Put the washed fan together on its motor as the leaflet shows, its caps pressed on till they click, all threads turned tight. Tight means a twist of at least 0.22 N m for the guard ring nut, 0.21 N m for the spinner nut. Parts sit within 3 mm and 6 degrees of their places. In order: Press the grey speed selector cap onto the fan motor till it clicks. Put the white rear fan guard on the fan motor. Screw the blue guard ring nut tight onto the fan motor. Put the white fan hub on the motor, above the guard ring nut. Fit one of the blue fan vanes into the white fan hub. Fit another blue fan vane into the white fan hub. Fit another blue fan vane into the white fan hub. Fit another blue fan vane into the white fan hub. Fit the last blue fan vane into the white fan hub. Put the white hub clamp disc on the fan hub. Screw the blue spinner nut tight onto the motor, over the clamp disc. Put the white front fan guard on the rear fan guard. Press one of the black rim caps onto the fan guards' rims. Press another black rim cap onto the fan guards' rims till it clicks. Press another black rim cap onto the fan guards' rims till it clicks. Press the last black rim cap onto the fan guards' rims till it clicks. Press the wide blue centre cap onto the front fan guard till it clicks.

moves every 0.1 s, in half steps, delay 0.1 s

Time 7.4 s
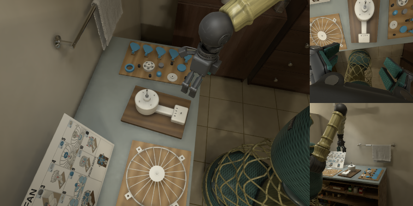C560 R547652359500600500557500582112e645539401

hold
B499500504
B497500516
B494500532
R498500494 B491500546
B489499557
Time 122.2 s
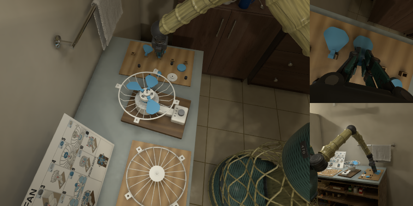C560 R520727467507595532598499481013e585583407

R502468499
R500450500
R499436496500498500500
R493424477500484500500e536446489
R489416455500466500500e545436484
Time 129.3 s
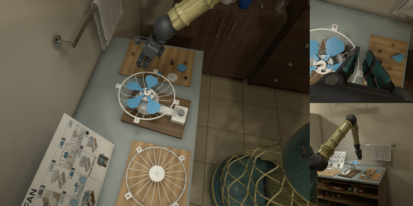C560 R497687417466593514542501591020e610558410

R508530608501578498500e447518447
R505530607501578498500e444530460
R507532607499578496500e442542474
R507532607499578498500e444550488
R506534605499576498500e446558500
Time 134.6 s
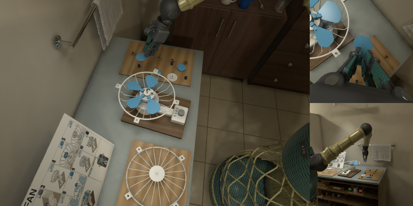C560 R504687428467593484453498588013e633588459

R507478448498424499500
R507476448498424501500
R509476447498424501500
R510476449498424499500
R508476450498422499500e457524488
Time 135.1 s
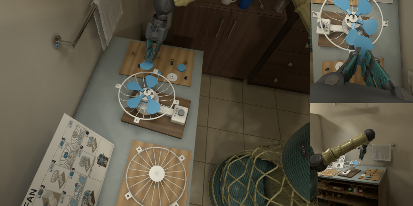C560 R507680414486593465407499536013e628598461

R505476448498422501500e453520483
R507476448498424501500e448512474
R509474447499424498500e447506468
R510476449499424498500
R508476450499424498500
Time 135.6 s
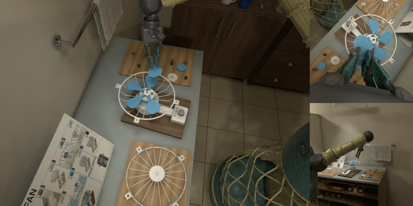C560 R509674401513592464407500464013e614601454

R506478450499424498500
R506482450499424498500
R508488450499424498500e449502455
R508498452499424498500
R507518454499424498500
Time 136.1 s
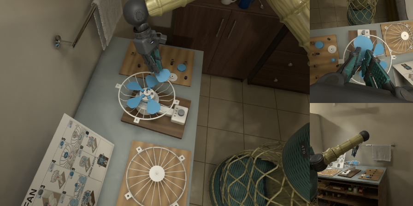C560 R511669387536592481453500412013e600600442

R505538455500428500500
R504564465500446500500
R502578479500468500500e472536490
R502570493500486500500
R501550498
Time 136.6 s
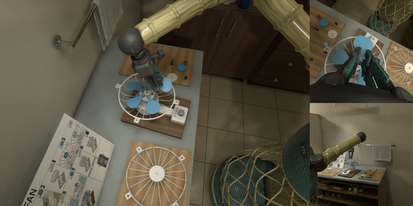C560 R512684379541591501501500400013e591606436

R501524498
hold
hold
hold
hold
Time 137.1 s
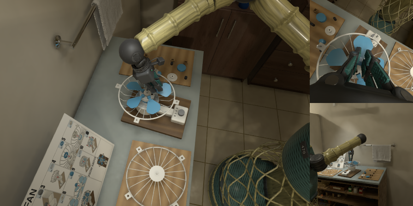C560 R512689379541591501502500400013e591607436

hold
hold
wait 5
R498502499
R494506500
R494510500499500498500
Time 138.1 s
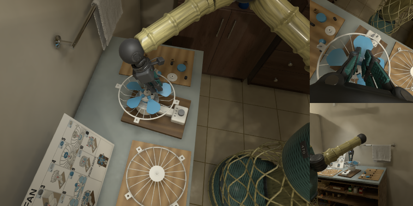C560 R512689379541591501502500400013e590608435

R496510499
R498510499
R500510500
R502510501
R504510501
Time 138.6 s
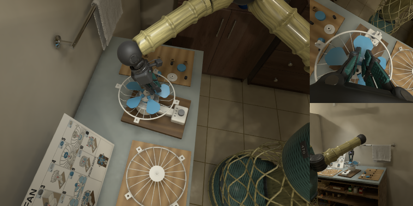C560 R511692379542591500502500400013e589609435

R504510499
R502508499
R499508498
R499510498
R502510499501498502500
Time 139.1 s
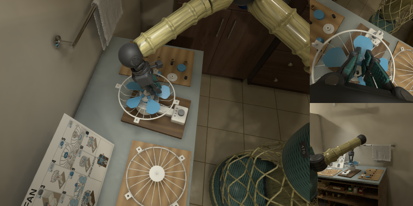C560 R511695379542591500502500400013e589610435

R502510499501498504500
R500506500
R500504500
hold
hold
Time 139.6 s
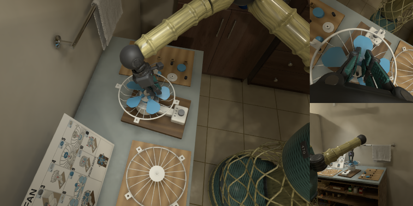C560 R511696379540592501503500400013e589610436

R500500500
hold
hold
hold
R499500498500500500510
R499500498500500500507
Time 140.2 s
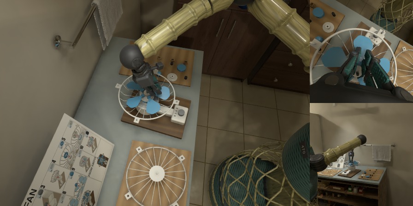C560 R511696379540592501503500400013e589610436

hold
hold
R500496500
R502482499
R502464499
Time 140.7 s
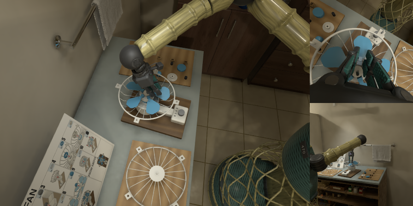C560 R511696379540592501503500400020e590609436

R503442503
R508426512500500500514
R521432535500506508500e546470536
R535456562501512516500e575480567
R546486582500514521500e590494584
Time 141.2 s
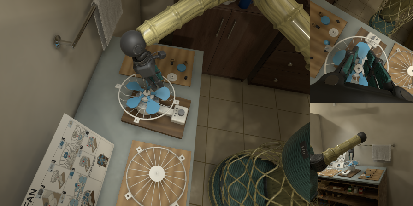C560 R514680384536593500500501400034e600602443

R547510588500514521500e594506584
R545522587502516520500e597514579
R547526586503516522500e600518574
R546532584503514524500e601528572
R543542581504514526500e600538568
